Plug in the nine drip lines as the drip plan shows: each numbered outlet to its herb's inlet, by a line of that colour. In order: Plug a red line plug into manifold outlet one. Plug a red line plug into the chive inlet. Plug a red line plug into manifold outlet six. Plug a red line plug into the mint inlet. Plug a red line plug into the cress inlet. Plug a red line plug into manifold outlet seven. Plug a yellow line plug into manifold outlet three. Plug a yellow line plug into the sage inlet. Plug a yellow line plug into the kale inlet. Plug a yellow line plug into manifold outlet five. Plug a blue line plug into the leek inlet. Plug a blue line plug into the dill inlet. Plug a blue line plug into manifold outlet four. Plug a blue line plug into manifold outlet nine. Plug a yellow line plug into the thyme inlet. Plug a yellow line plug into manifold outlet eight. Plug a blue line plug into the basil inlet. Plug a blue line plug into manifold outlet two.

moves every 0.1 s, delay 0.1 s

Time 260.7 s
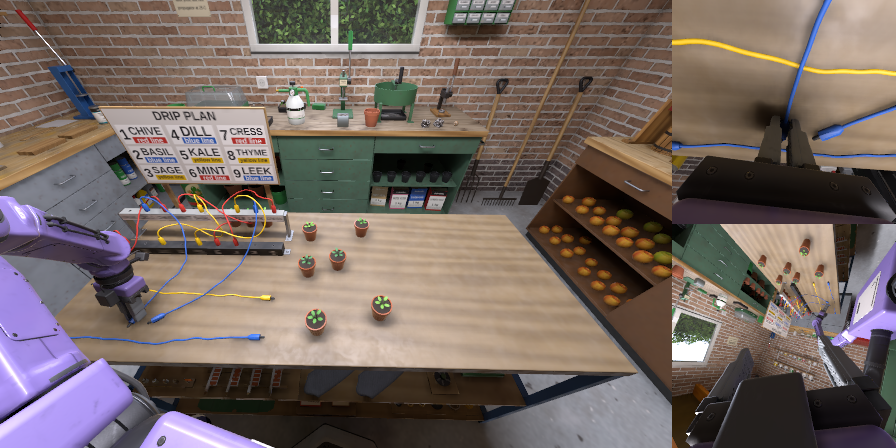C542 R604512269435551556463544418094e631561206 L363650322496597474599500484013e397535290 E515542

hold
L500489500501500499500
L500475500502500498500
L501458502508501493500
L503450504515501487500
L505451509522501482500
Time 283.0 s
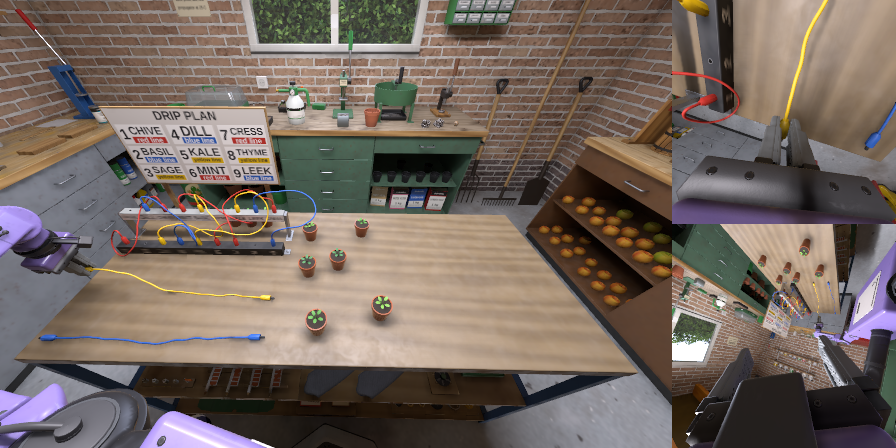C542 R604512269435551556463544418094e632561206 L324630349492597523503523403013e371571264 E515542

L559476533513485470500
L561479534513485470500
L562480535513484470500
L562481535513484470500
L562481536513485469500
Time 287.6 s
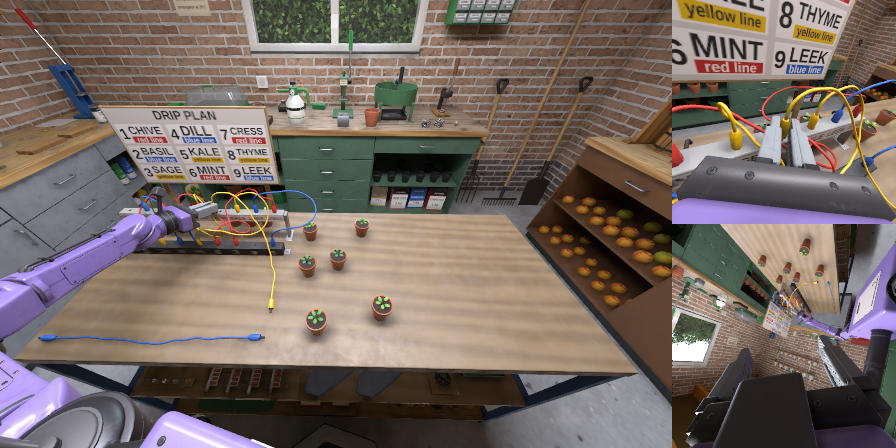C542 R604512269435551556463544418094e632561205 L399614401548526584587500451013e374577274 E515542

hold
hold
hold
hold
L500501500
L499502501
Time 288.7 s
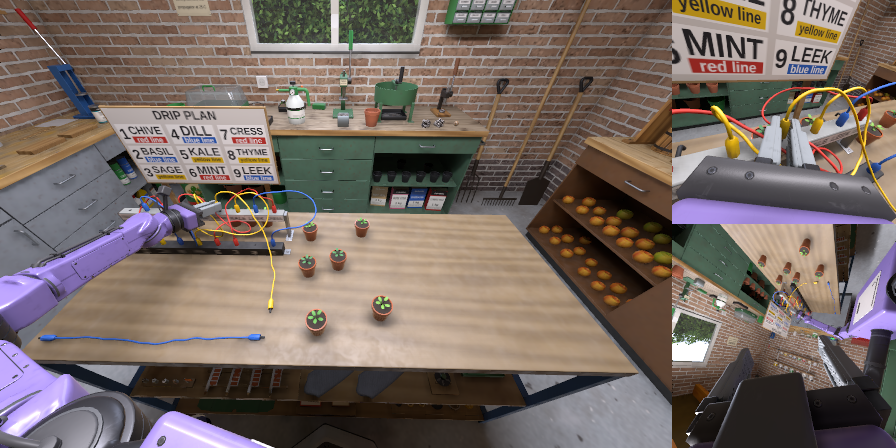C542 R604512269435551556463544418094e632561206 L400615404547525584587500451013e375578277 E515542

hold
hold
L500504500
hold
hold
L500508500
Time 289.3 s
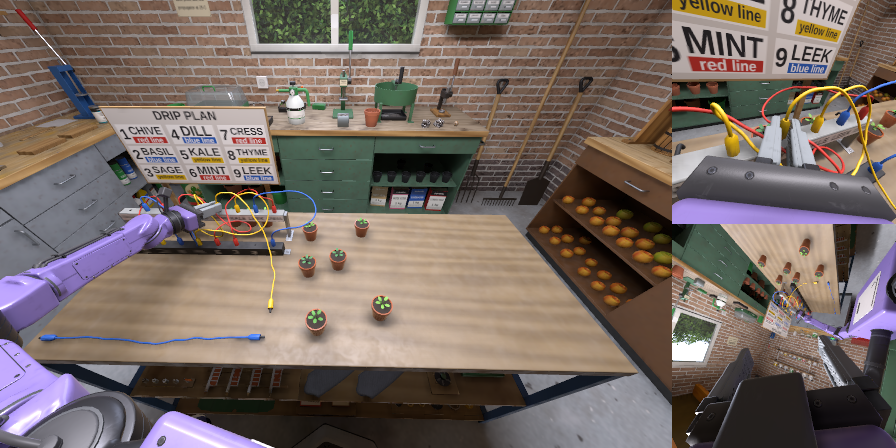C542 R604512269435551556463544418094e631561206 L400616404547525584587500451013e375578277 E515542

L500511500498500501500
L500514500
L500516500496500502500
L500516500
L500514500497501501500
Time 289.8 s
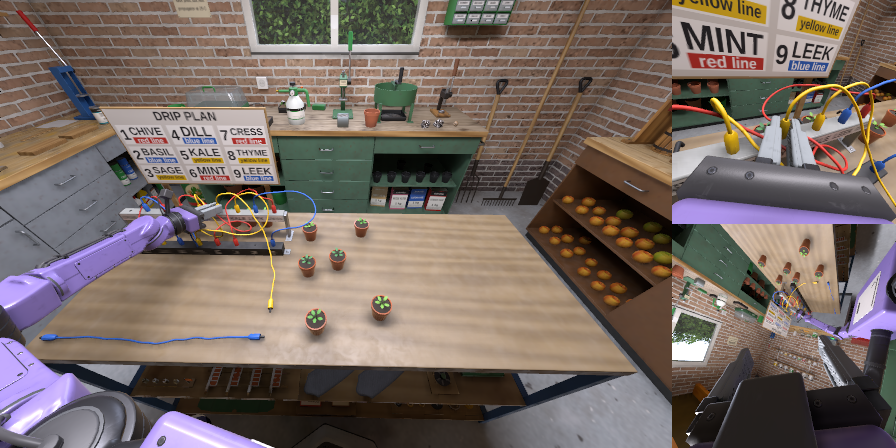C542 R604512269435550556463544418094e631561206 L399618404547526585587501452013e375578278 E515542

L500505500499501500500
L500500500499501500500
L500498500499501500500
hold
hold
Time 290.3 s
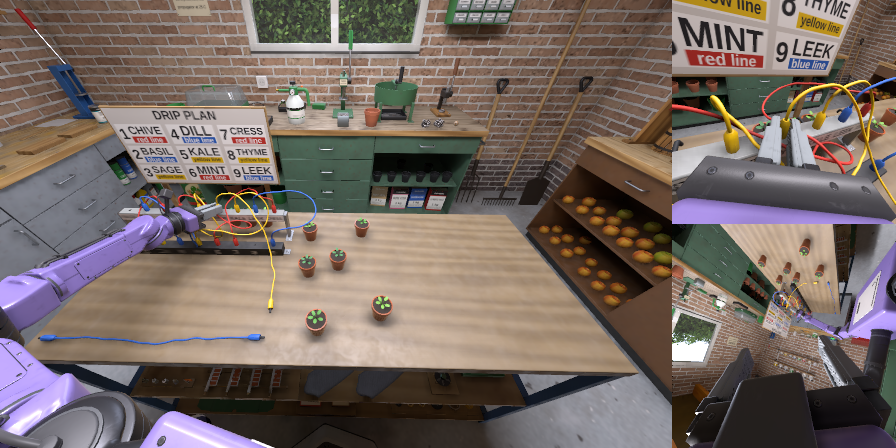C542 R604512269435551556463544418094e632561205 L400618403548526584587500451013e375578277 E515542

hold
L500498500501500500516
hold
hold
hold
L499501498
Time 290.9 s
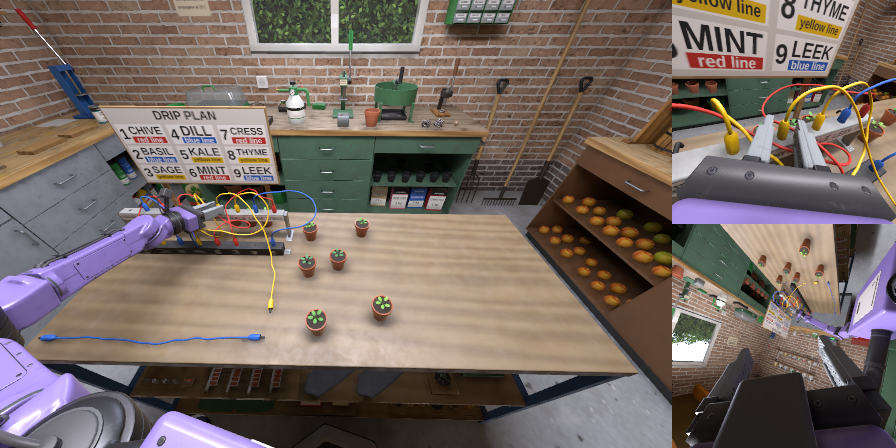C542 R604512269435551556463544418094e632561206 L400617404548526584587500451029e375578277 E515542

L494498488
L488494476
L482483462
Re500501500 L484475454e488484452
L504477452
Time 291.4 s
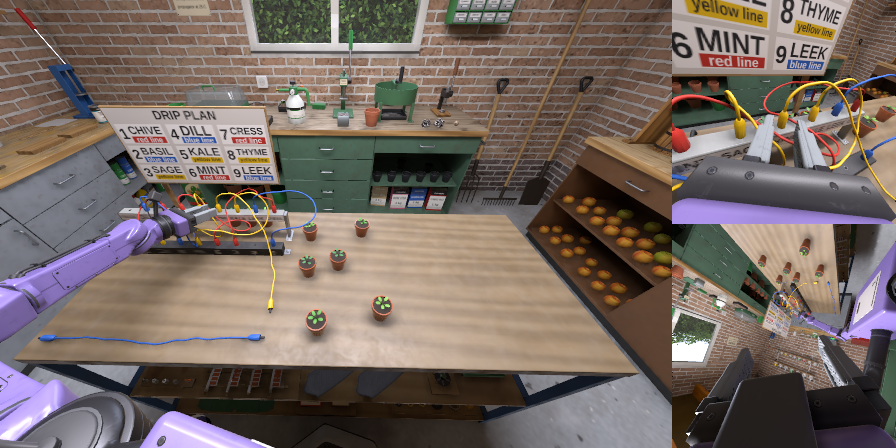C542 R604512269435551556463544418094e632561205 L396614395547526584587500451029e373577271 E515542

L530486455
L552497462
L561505467
L564509470
L565511471
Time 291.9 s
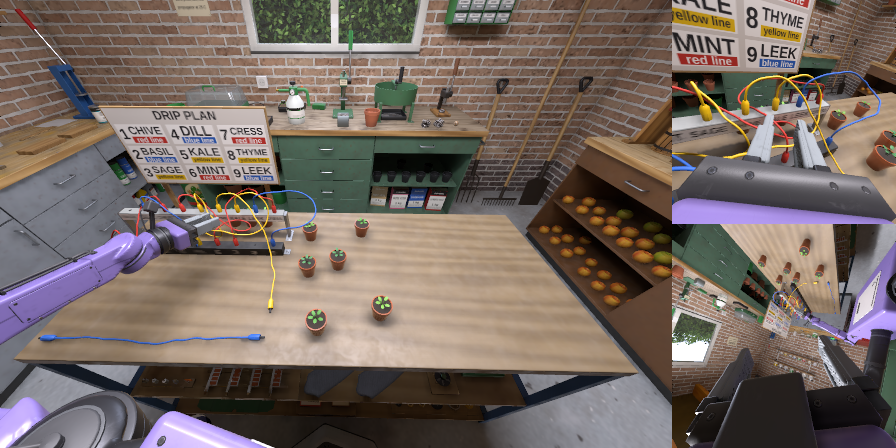C542 R604512269435551556463544418094e631561206 L410611379547526584587501451029e370572254 E515542

L565512471
L565513472
L563512474
L558511476
L546508481
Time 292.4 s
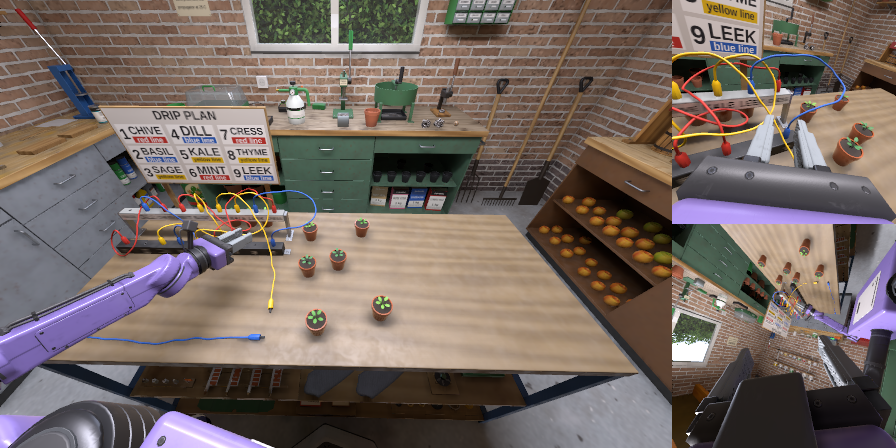C542 R604512269435551556463544418094e632561206 L437616367547526584587500451029e370580250 E515542

L534506486
L519503492
L509502496
hold
hold
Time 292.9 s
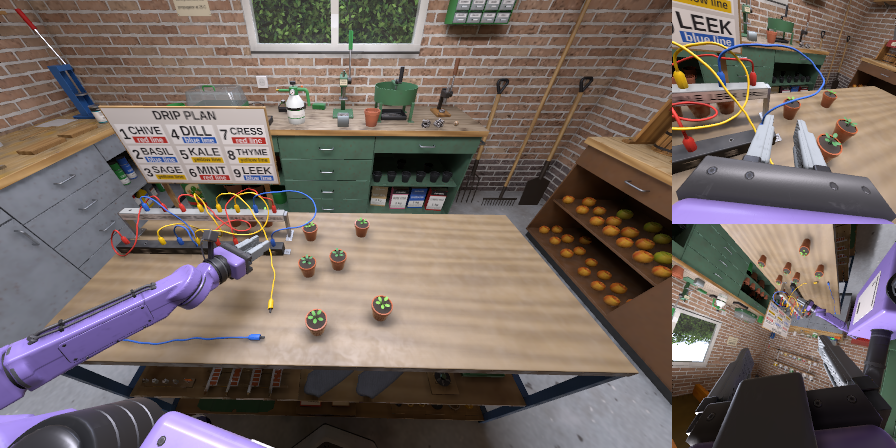C542 R604512269435551556463544418094e632561206 L448618363548526584587500451029e370586252 E515542

hold
B500500502
B500500511
B500500527
R499500501 L499500500 B500500545
L498500500 B500500557
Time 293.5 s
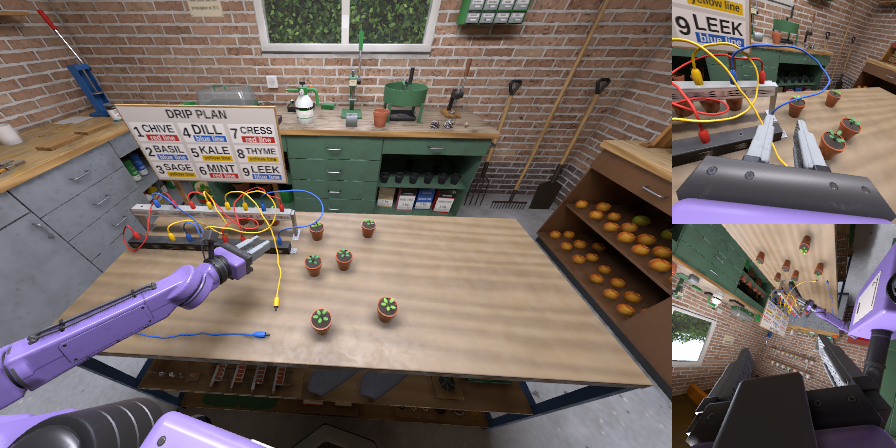C542 R604512269435550556463544418094e631561204 L448618363548526584587500451029e371587254 E515542

R498500502 B500500561
L498500499500499500500 B500500556
B500500544
L501500499 B500500526
L502499500500500500500
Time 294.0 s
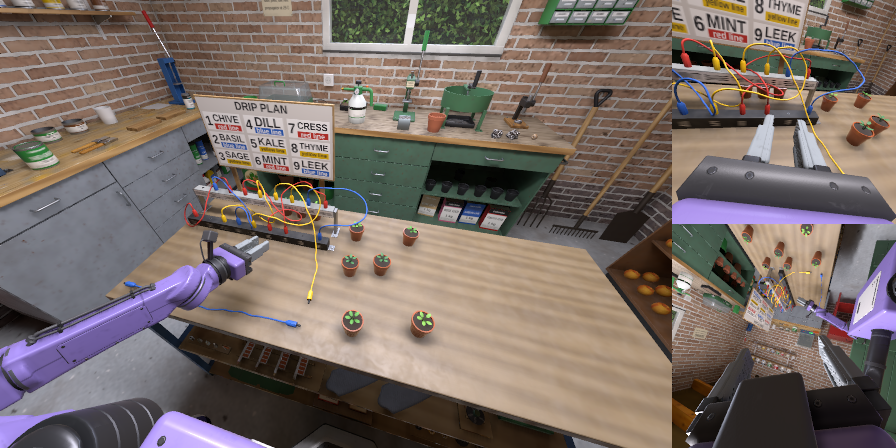C542 R604512270435551556463544418094e632561204 L447618362547526584587500451029e371587252 E515542

R502500498
hold
hold
L500501501
hold
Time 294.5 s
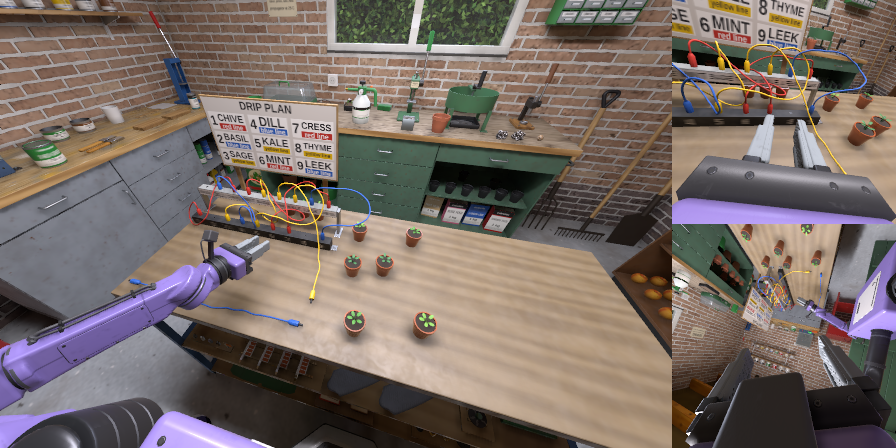C542 R604512269435551556463544418094e632561206 L448618362547526584587500451029e370587252 E515542

hold
R500500500
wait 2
L504502498495499502500
L510504496489497504500
L518506492481495506500
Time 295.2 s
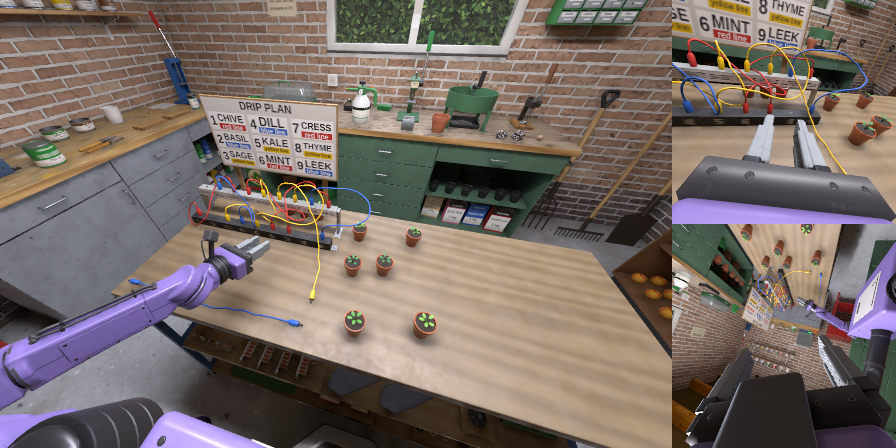C542 R604512269435551556463544418094e632561206 L448618362547527584587500451029e371586252 E515542

L523509488475494508500
L527511485470494509500
L528512483468494509500
L528511482468494509500
L528510481469494510500
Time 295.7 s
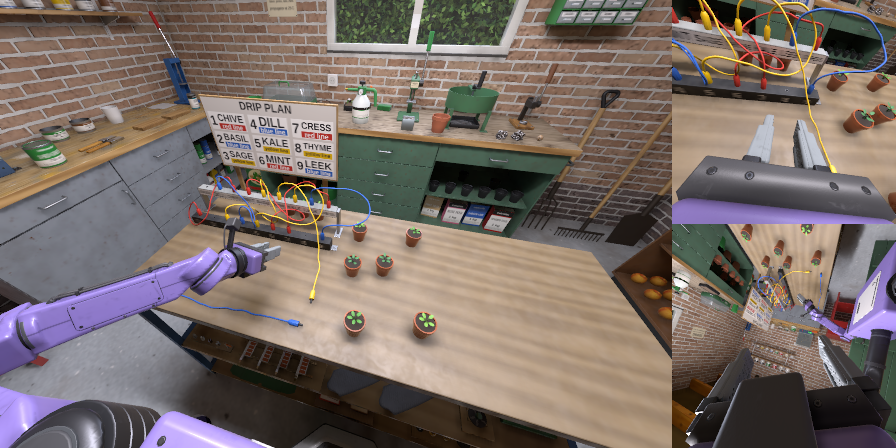C542 R604512269435551556463544418094e632561206 L456622358536558573591494460029e372578266 E515542

L528509481469494510500
L527508481469494510500
L527507481468493510500
L527506480469493510500
L527506480469493510500
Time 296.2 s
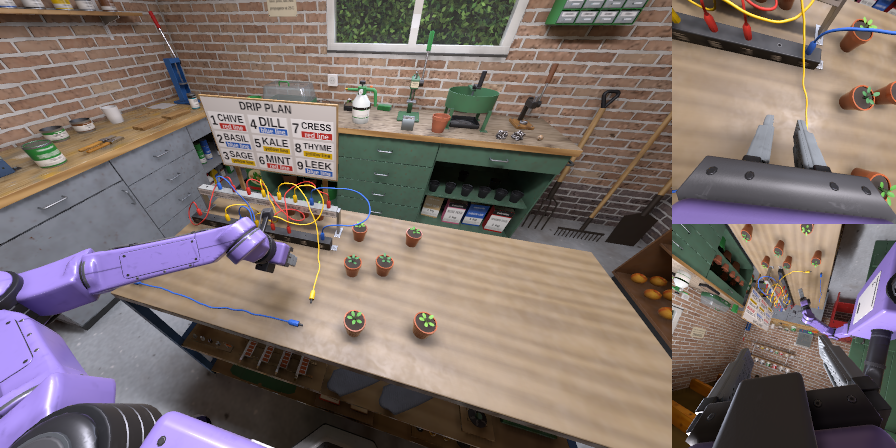C542 R604512269435551556463544418094e632561206 L468625351521588542595491471029e382573290 E515542

L526506480469494510500
L525508480469494510500e544495540
L524511481469494510500e545499536
L521517483472494509500e542504530
L517523486475494507500e538505524
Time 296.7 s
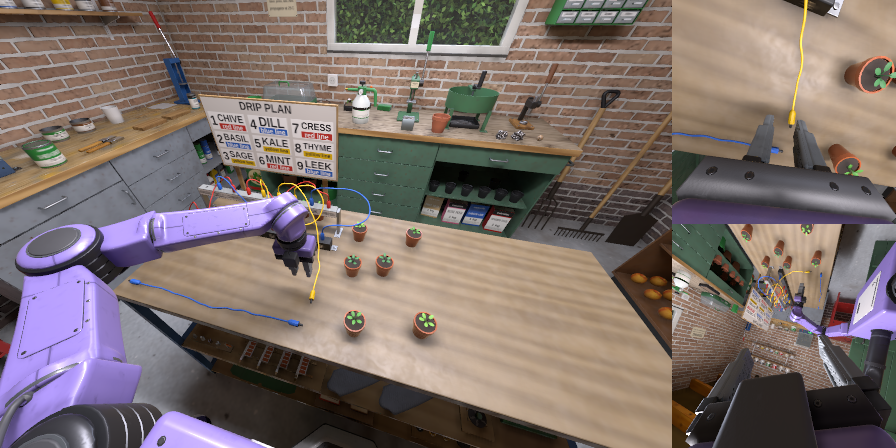C542 R604512269435551556463544418094e632561206 L479629342505600501599496484029e399569308 E515542

L510525491482496505500e527508516
L504523495488497503500e517511510
L501515498e509507505
L499508499497499501500e503505502
Le502501501
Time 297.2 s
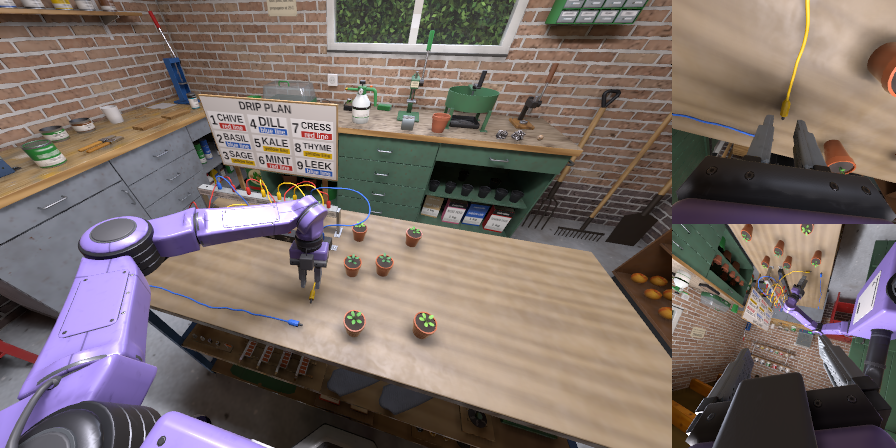C542 R604512269435551556463544418094e631561205 L483637338498597475600500490029e410572315 E515542

L500500500500500500500
hold
hold
L500509501
L501519501500499500500
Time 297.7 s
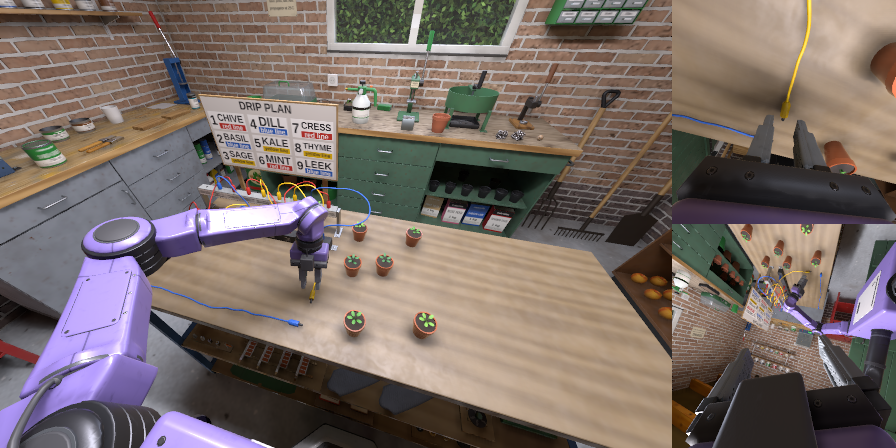C542 R604512269435551556463544418094e632561206 L483638338498597474600500490029e410572315 E515542

L501527501
L501529501
L500525500
L500519500
hold
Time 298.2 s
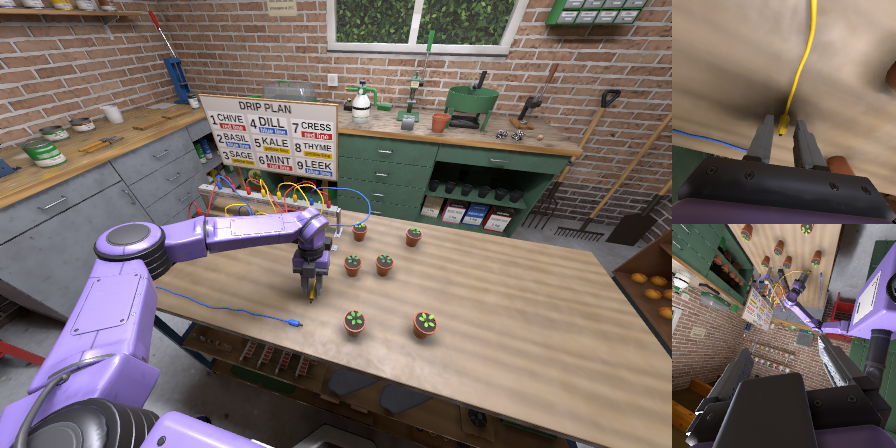C542 R604512269435551556463544418094e632561205 L483648339498597474600500491029e412576316 E515542

L500505500
hold
hold
L500501500500500500470
hold
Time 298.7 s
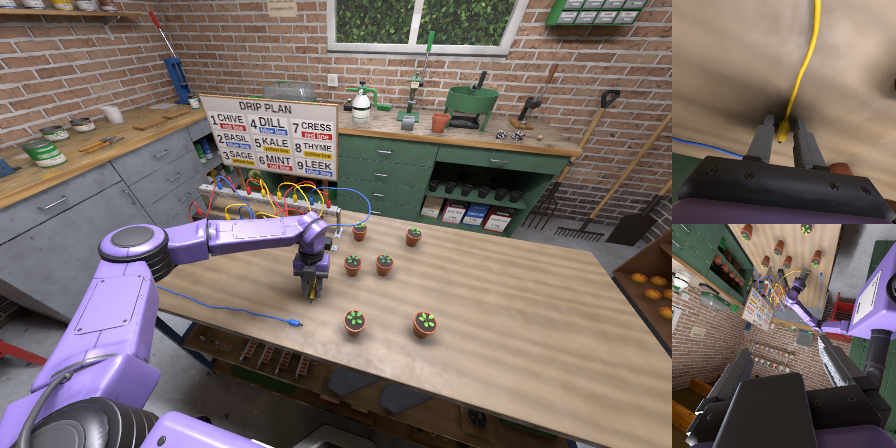C542 R604512269435551556463544418094e632561206 L483650339498597475600500491029e412577316 E515542

hold
hold
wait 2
L500488500501500500500
L499474500503500501500
L498459502510499505500
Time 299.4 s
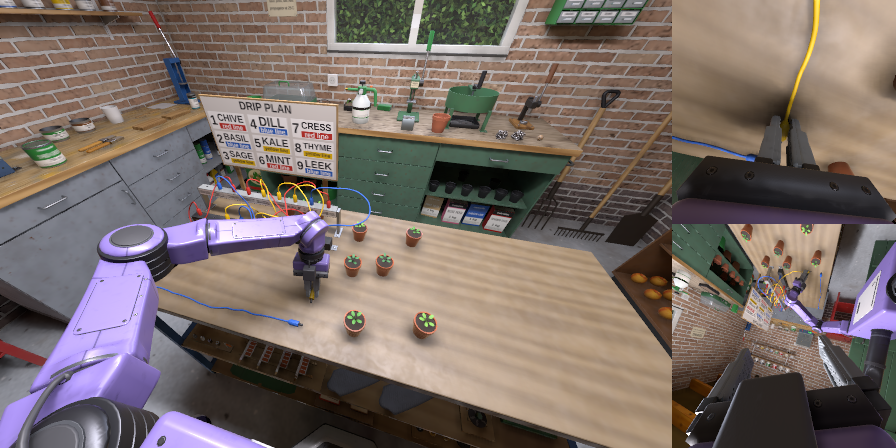C542 R604512269435551556463544418094e632561205 L483648339498597475600500491013e412577316 E515542

L497452505518499509500
L496454509526499512500
L495459513530500514500
L493467519533501513500
L491473526534502512500
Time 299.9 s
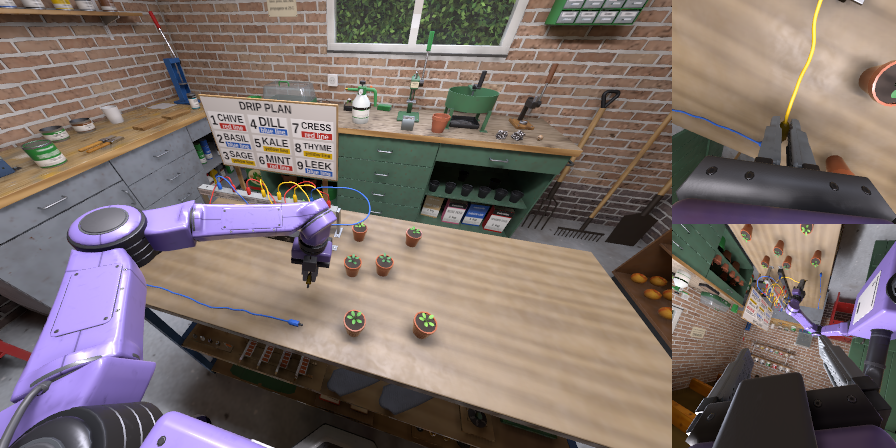C542 R604512269435551556463544418094e632561206 L482631342485599505599516495013e411565315 E515542

L489480531535504509500
L488485535535506507500e497491496
L488489538535507503500e490497494
L489492540535508500500e485503493
L490494540535508496500
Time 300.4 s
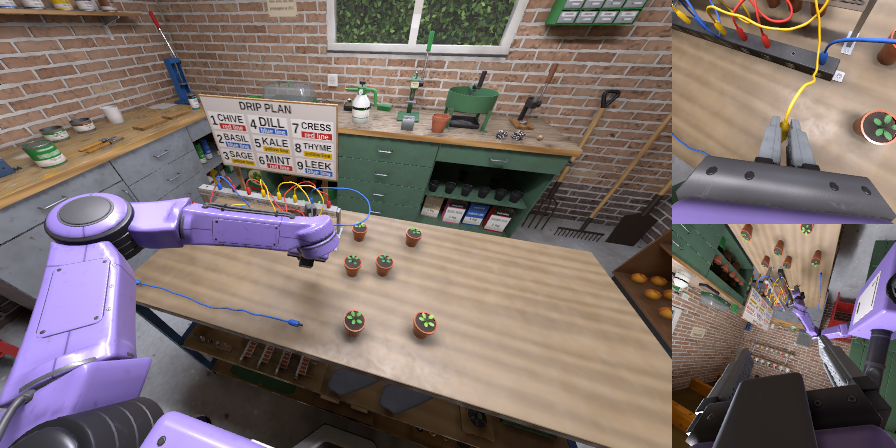C542 R604512269435551556463544418094e632561206 L477623356477582552596527500013e410558313 E515542

L491495539535509492500
L491497537534508489500
L492501536533508487500
L494512539531506485500
L496523542528505485500
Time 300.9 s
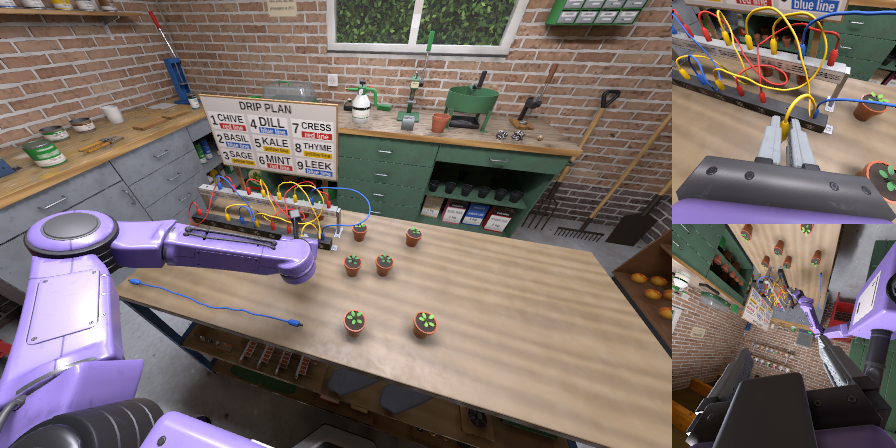C542 R604512269435551556463544418094e632561206 L474622372493550586599515500013e402563309 E515542

L498530546522504488500
L500531547516503491500
L501523542509502495500
L500515533
L500507520
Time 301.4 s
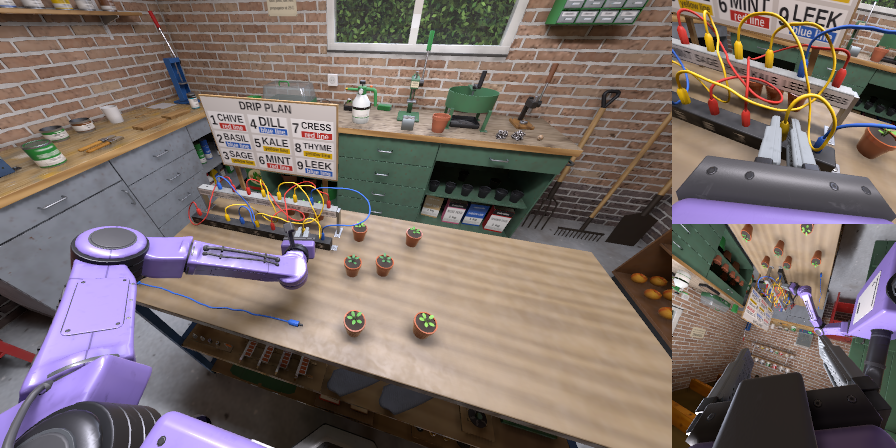C542 R604512269435551556463544418094e632561205 L474632390502526597600500498013e404574311 E515542

hold
hold
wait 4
L500501501
hold
hold
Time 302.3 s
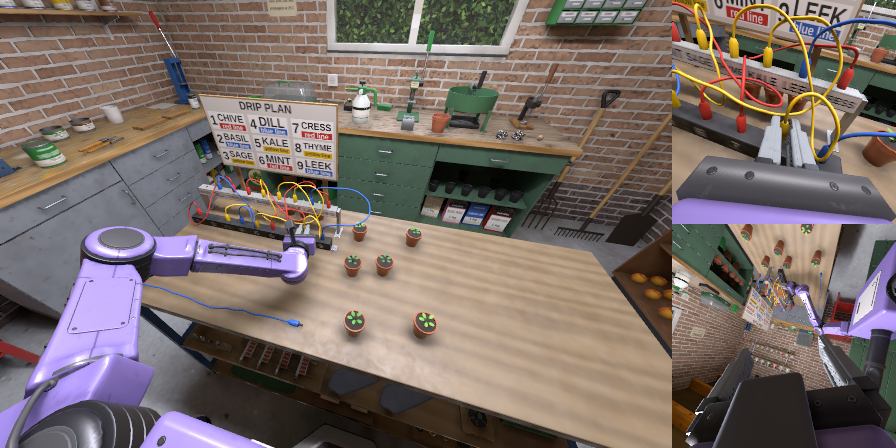C542 R604512269435551556463544418094e632561206 L474633394502526597600500498013e406575313 E515542

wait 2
L499500500
L499501500
L499503500
L499505500
L500507499
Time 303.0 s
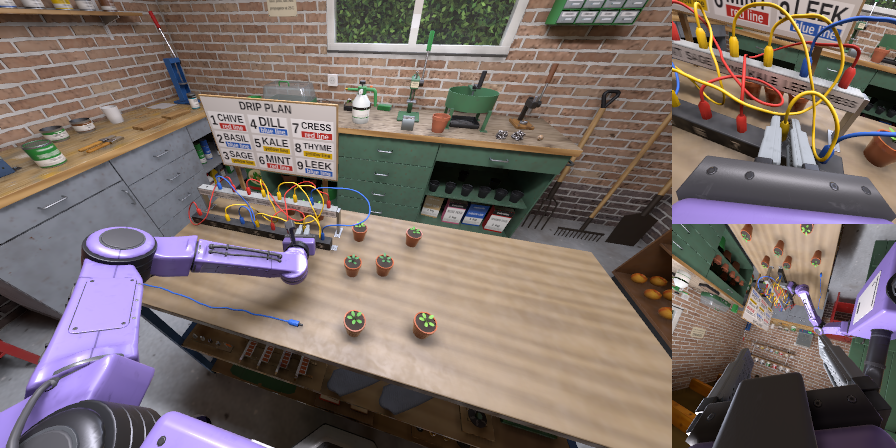C542 R604512269435551556463544418094e632561206 L473634394502526597600500498013e406576313 E515542

L500508499
L500507500
hold
hold
hold
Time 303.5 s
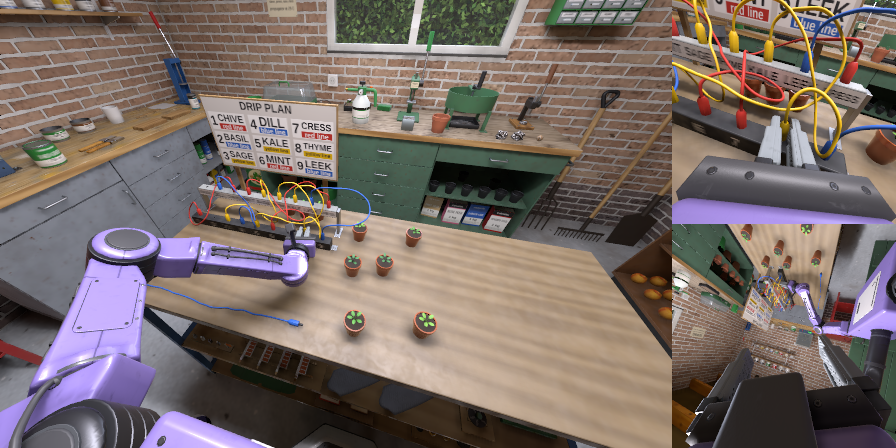C542 R604512269435551556463544418094e632561206 L474636394502525597600500498013e407577314 E515542

L500507501
L500511501498500500500
L500514501
L500516501496500500500
L500516501
L500511501
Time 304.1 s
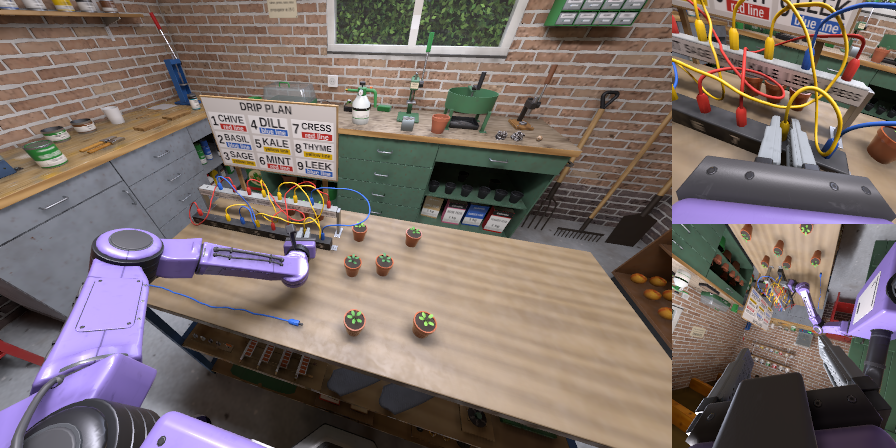C542 R604512269435550556463544418094e632561206 L474637395502525597600500498013e408578315 E515542

L499506501498501500500
L499500500499501500500
L500499500
hold
L500499500500500500500
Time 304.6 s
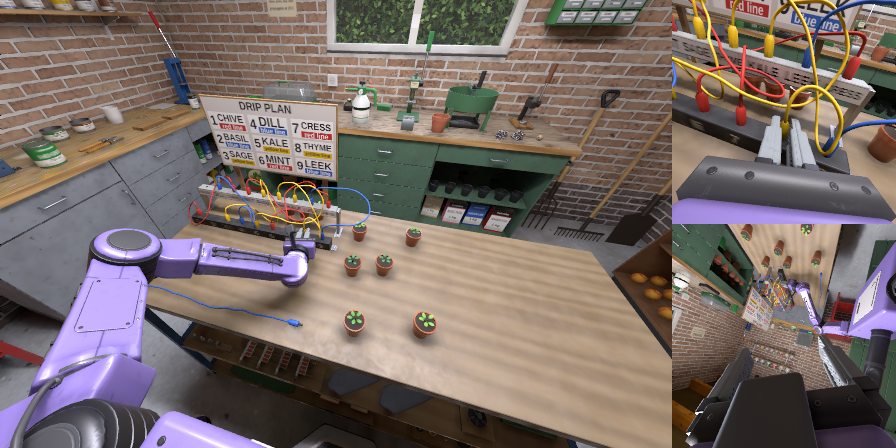C542 R604512269435551556463544418094e631561205 L473637394503525597600500497013e407577313 E515542

hold
hold
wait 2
L500501500499500500500
L500504501498500500500
L500509501
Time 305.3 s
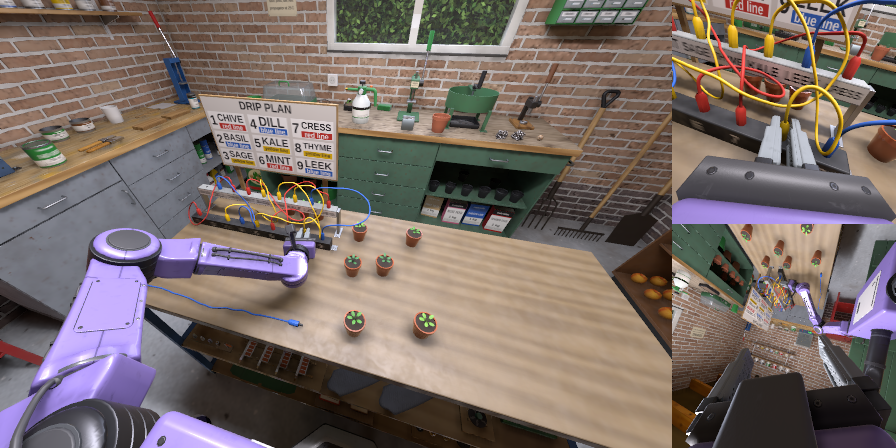C542 R604512269435551556463544418094e632561206 L474637394503526597600500497013e407577313 E515542

L500512501497500500500
L500513501
hold
hold
L499506500498500500500
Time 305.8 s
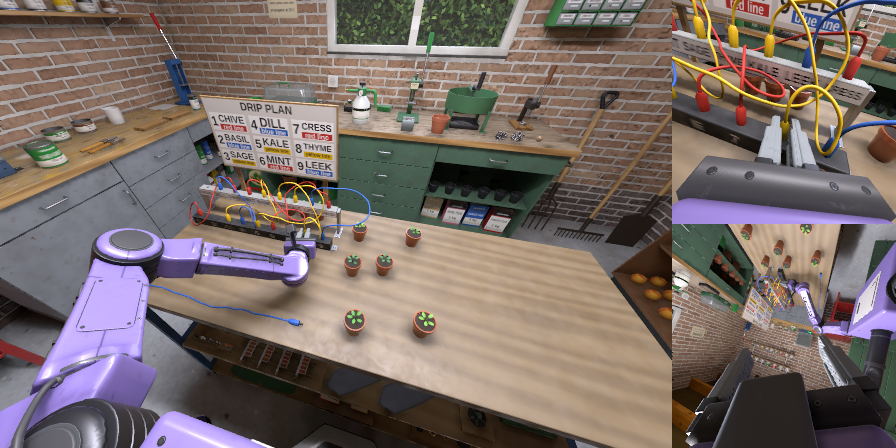C542 R604512269435550557463544418094e632561207 L474637395502526597600500497013e408578315 E515542

L499500500500500500500
L499499500
hold
hold
hold
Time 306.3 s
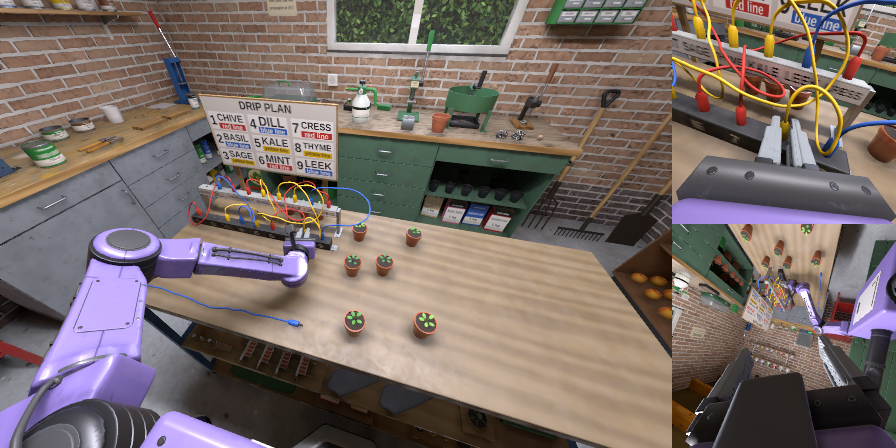C542 R604512269435551556463544418094e632561205 L473637394503526597600500497013e407577313 E515542

hold
L500499500500500500517
hold
hold
L500500500
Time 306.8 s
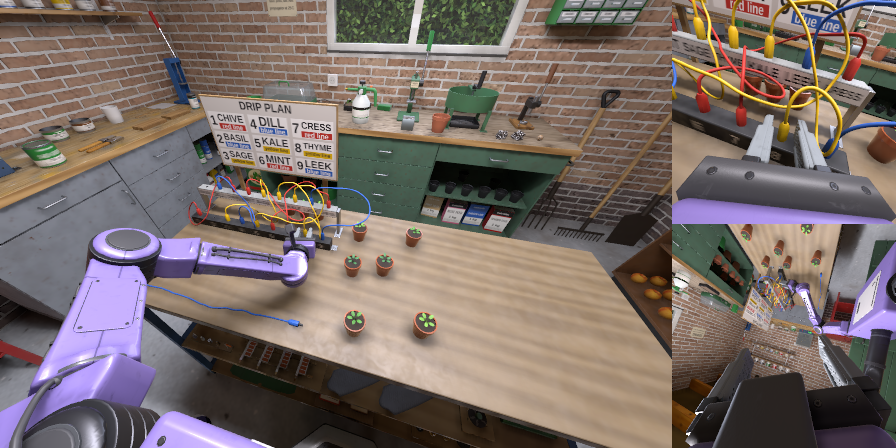C542 R604512269435551556463544418094e632561206 L473637394503526597600500497030e407577313 E515542

L500500498
L500498489
L499494476500501501500
L499486462499502502500
L499478454496504504500e475489483
L500474458491508509500e470486478
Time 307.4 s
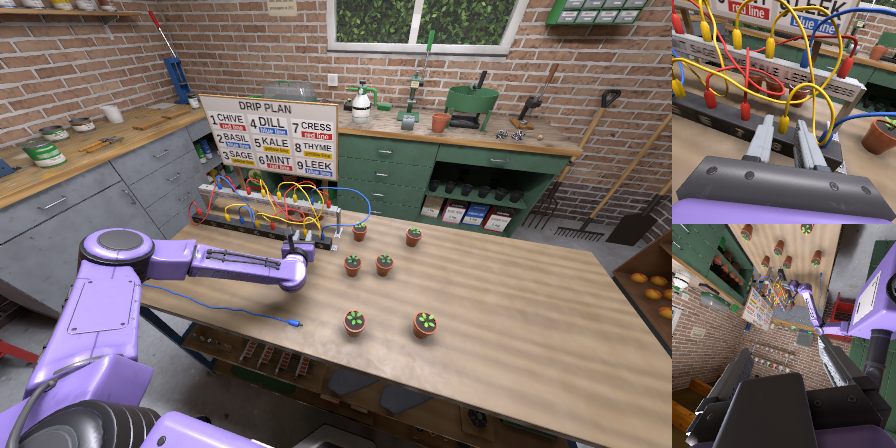C542 R604512269435551556463544418094e632561205 L473635387503526596600501496030e404576312 E515542

L501476467486513514500e469483475
L502481478483517518500
L503486486481519519500
L503490491481519519500
L502491493481519519500
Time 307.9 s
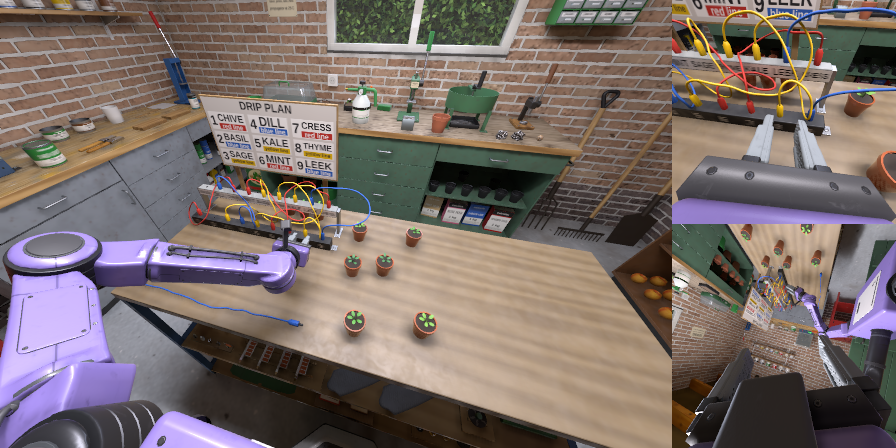C542 R604512269435551556463544418094e632561206 L473626375512545588596517478030e393569303 E515542

L502492494481519519500
L501493495480519519500
L501493496481518518500
L501494496483517516500
L500495496487513512500
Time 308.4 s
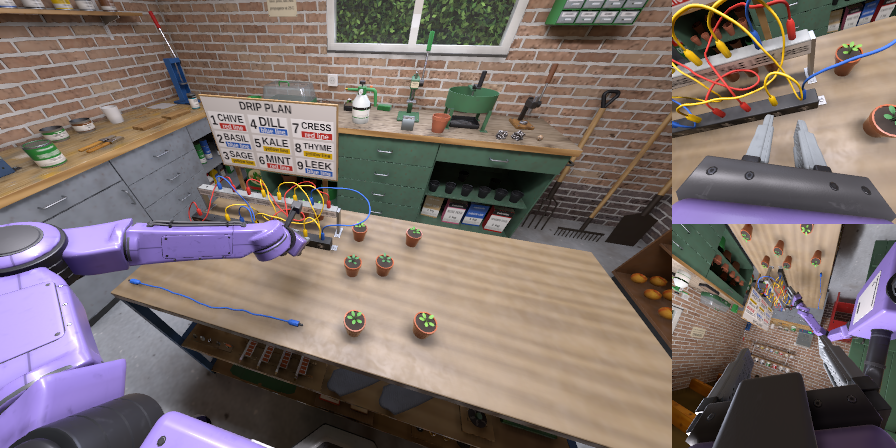C542 R604512269435551556463544418094e632561206 L474623372517571568579532447030e392561300 E515542

L499497497490510509500
L499498498
L500499499497503503500
hold
hold
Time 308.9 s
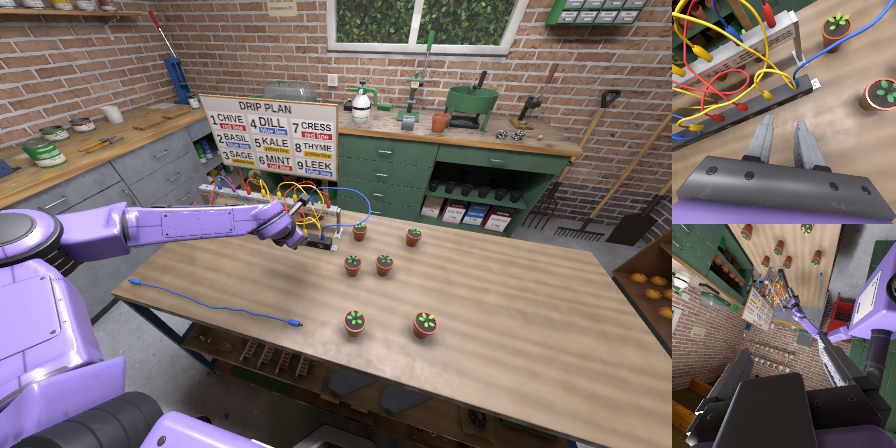C542 R604512269435551556463544418094e632561206 L474622371516581556567533433030e394556301 E515542

hold
B500500499
B500500490
B500500473
R501500499 L501500500 B500500454
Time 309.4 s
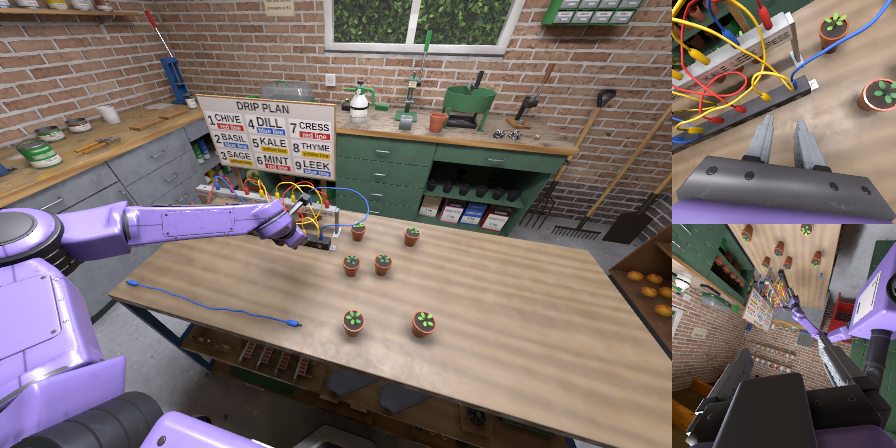C542 R604512269435551556463544418094e632561207 L474622371516582556566533433030e394556299 E515542

B500500442
R503500497 L503499499 B500500438
R501500498 B500500442
L500500500 B500500452
B500500468
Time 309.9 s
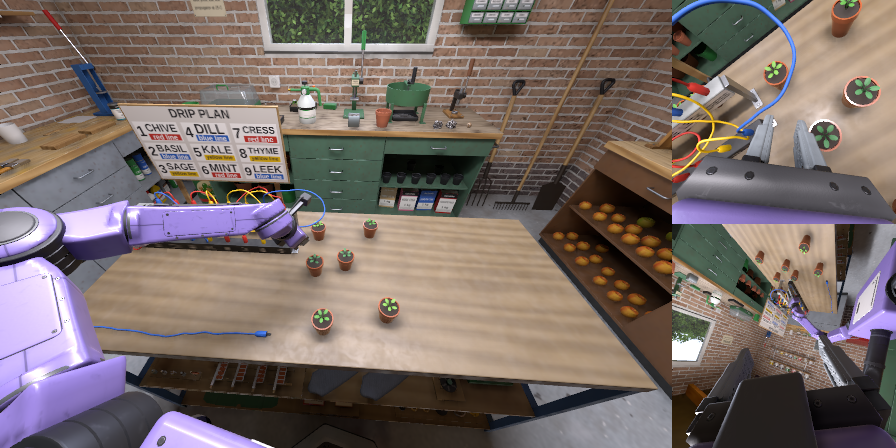C542 R604512269435550556463544418094e631561208 L474622371516582556566533433030e393556299 E515542

hold
R498500502 L497500500
hold
L498500500
hold
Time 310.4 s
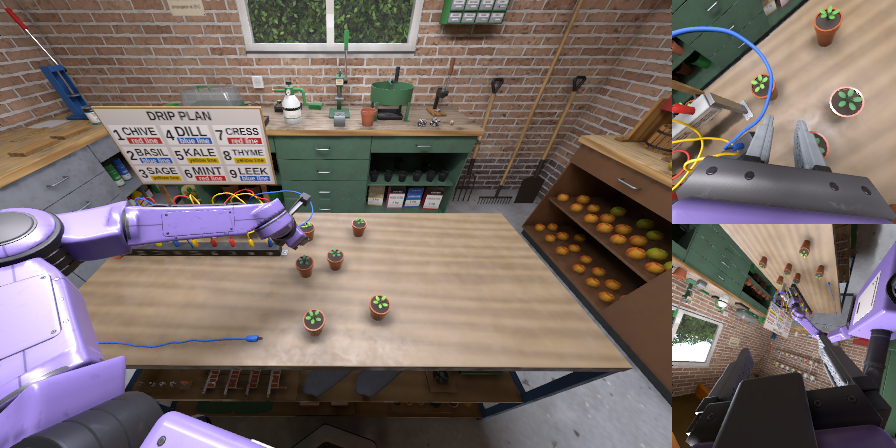C542 R604512269435551556463544418094e632561205 L474622371516582556566533433030e394556301 E515542

hold
L489500495500503500500
L475501490500507500500
L457501483501512499500
L446501477501515499500
